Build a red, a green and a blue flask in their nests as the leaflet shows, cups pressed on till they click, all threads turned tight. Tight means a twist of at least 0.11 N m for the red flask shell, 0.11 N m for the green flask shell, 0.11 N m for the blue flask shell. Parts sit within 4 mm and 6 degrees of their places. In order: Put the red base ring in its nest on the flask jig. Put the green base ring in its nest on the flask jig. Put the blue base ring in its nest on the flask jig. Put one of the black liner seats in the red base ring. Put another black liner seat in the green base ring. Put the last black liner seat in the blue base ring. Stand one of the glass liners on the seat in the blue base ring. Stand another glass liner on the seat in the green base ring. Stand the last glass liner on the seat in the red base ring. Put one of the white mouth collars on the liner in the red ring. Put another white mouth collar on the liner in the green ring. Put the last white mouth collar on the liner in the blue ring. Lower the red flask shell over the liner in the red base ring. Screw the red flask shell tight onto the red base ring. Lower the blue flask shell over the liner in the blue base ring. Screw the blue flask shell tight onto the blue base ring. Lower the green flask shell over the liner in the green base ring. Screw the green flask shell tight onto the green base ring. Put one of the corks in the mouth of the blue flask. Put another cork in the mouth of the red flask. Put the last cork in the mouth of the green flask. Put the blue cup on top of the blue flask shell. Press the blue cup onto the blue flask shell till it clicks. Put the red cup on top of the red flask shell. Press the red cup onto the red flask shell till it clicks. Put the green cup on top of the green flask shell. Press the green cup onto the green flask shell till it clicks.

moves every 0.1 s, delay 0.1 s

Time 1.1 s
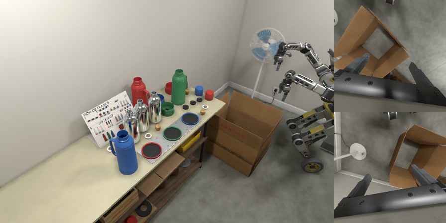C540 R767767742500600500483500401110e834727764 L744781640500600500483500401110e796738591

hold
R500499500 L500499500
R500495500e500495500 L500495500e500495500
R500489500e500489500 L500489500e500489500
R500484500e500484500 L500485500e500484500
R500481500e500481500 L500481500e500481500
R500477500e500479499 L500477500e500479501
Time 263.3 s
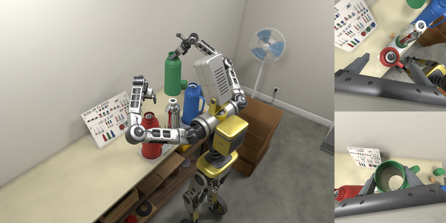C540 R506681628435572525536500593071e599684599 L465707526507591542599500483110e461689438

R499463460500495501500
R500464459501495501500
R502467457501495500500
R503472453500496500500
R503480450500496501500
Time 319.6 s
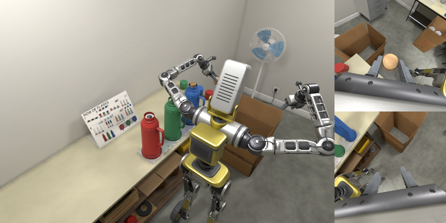C540 R678707512494591542599500515055e684698426 L595719613570571486480500402044e496701581

B569500499
B568500499
B566500500
B562500500
B556500500
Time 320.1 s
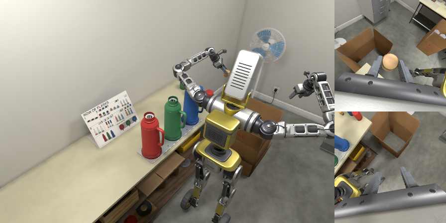C540 R703707540494591542599500515055e708698454 L619719641570571486480500402044e520701610

B550500499
B543500499
B535500500
B526500500
B516500500
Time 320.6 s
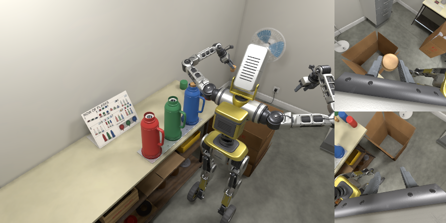C540 R718708558494591542599500515055e725698473 L635719660569571486480500402044e537701629

B507500500
B501500503
B499500508
B500500514
B501500520
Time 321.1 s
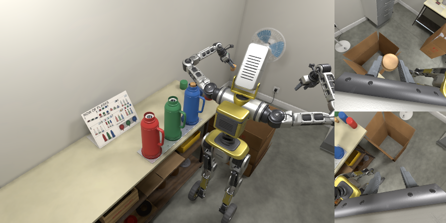C540 R719707561493591542599500517055e728698477 L635719662570570487482500402044e539701632

B501500525
L499500500 B500500531
R499500500 B500500537
B500500543
B500500548
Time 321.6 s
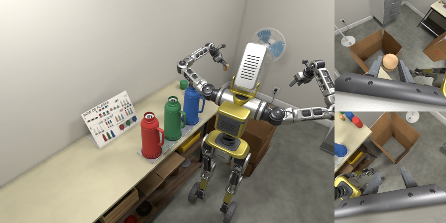C540 R715707572489591541597500526055e732698490 L621719664571570494491500400044e528701624

R500500501 B500500553
B500500557
L499500500 B500500561
B500500565
B500500570
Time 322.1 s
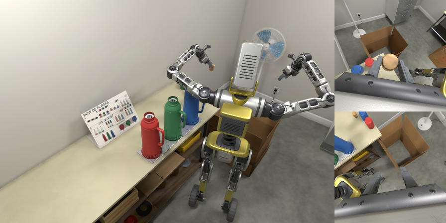C540 R701707595480591537588500547055e736697516 L588719663570570510514500401044e508701605

B500500573
R499500500 B500500576
B500500578
B500500581
B500500583
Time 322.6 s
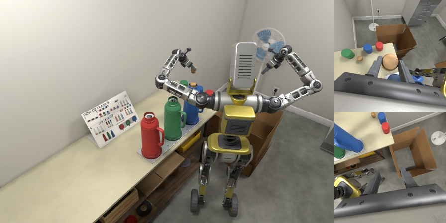C540 R676707618470591530571500570055e732697552 L549719652565570530541500409044e489701575

B500500584
B500500585
B500500586
B500500586
B500500585
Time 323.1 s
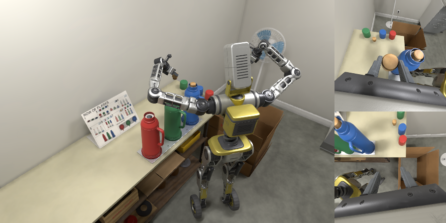C540 R642707635462591519545500589055e717697590 L511719627552570548568500427044e479701535

L500500499 B500500585
B500500584
B500500582
B500500580
B500500578
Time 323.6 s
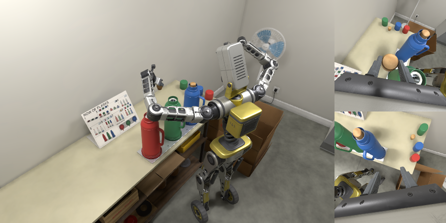C540 R609707640459591508518500598055e690697621 L485719595536570561586500449044e481701494

B500500575
B500500572
B500500568
L500500501 B500500564
B500500560
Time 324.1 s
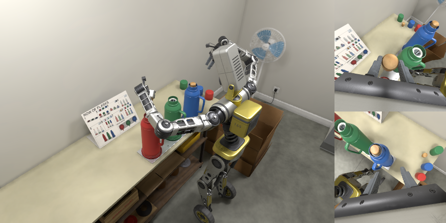C540 R573707635458591495488500599055e659697639 L469719555516570569597500477044e494701460

B500500556
B500500552
B500500547
R501500501 B500500541
B500500535
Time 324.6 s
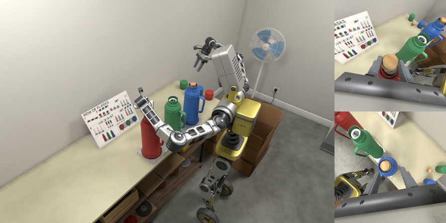C540 R551707626460591487468500595055e634697647 L465719527502570571600500497044e509701438

L500499501 B500500530
B500500524
L500500501 B500500518
R501500500 B500500512
B500500506
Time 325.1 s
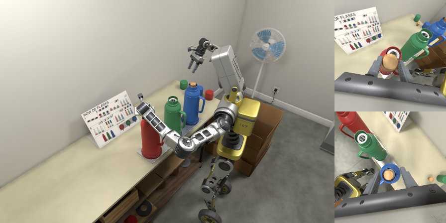C540 R542707620461591483460500592055e621698650 L465719514495570571600500506044e518701428

L500500501
hold
hold
hold
L505500505500501500500
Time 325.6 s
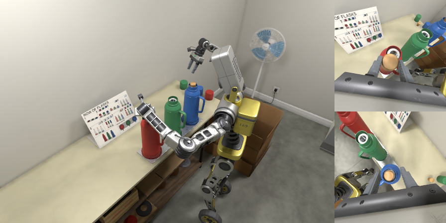C540 R542707620461591483459500591055e620698650 L465719513495571571600500507044e519701427

L511500510
L511504511500501500500
L508508509
L504510505
L501509502
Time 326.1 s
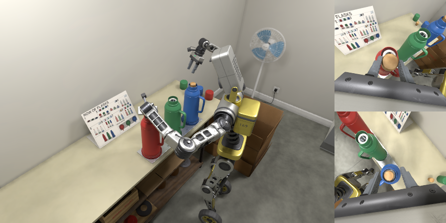C540 R542707620461591483459500591055e620698650 L470722518496571571600500505044e519701427

L501506500
L500503500
hold
hold
hold
L500501508499500500500
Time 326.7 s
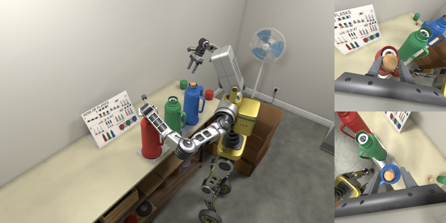C540 R542707620461591483459500591055e620698650 L470724518496570571600500505044e519702427

L500502516
L499503521
L498503521
L498503518
L499503513
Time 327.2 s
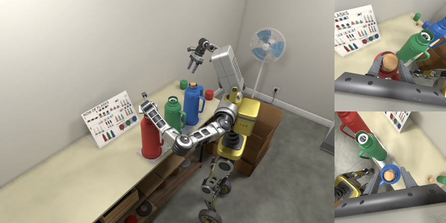C540 R542707620461591483459500591055e620698650 L469725526496571570600500505044e515700432

L500505507
L500508502
L500511500
L500511500
L500510500
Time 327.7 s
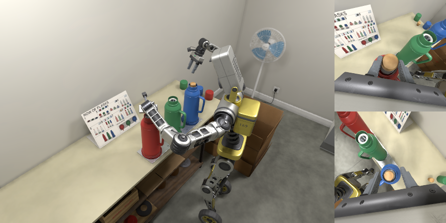C540 R542707620461591483459500591055e620698650 L469728529496571570600500505044e514701434

L500508500
L500505499
hold
hold
hold
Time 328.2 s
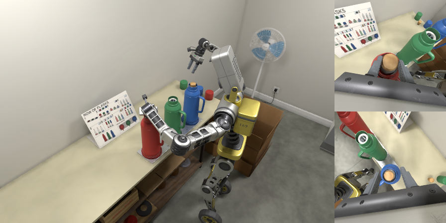C540 R542707620461591483459500591055e620698650 L469732529496571570600500505044e514702433

L500503501
L500506500
L500507500
L500505500e500497501
L500503500
L500501500500500500511
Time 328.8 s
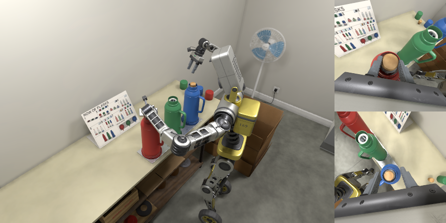C540 R542707620461591483459500591055e620698650 L469735529496571570600500505044e514702433

hold
hold
hold
R500502501 L500498500
R500509508500501500500 L500488500
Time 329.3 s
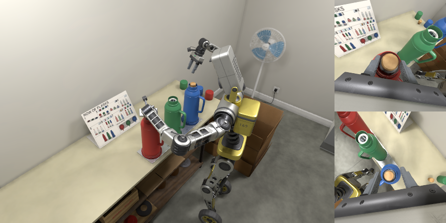C540 R542707620461591483459500591055e620698650 L469735529496571570600500505055e514702433

R499518518500504500515 L502477499499499500500
R495527529500510500500 L510469492494496499500
R491532536500515500500 L519467483488494498500
R487534539500517501500 L527467477486492498500
R485534540500517501500 L530468475485492498500
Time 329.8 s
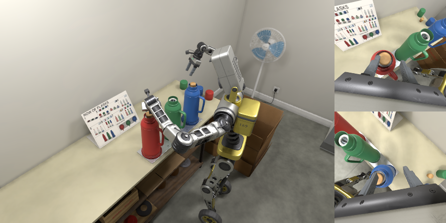C540 R539720634459591489475500597070e624703651 L475721524493579561599499512055e516697432

R485534540500517501500 L530471475486492498500
R485534540500518501500 L528475478488493497500
R487534540500518501500 L521483483491495497500e508486499
R490534541500517501500 L514489489494497498500e505490500
R493535541501516501500 L507495495496499499500e502495501
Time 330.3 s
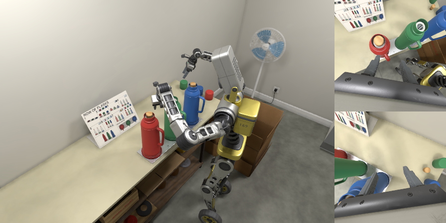C540 R532739655456590503507500600070e625709651 L488708513490590543597500524055e521689430

R496536540501516501500
R499536540501516501500 L500500500
R502536540500517502500e500504500
R506537539500516501500e502505500
R508537538501516501500
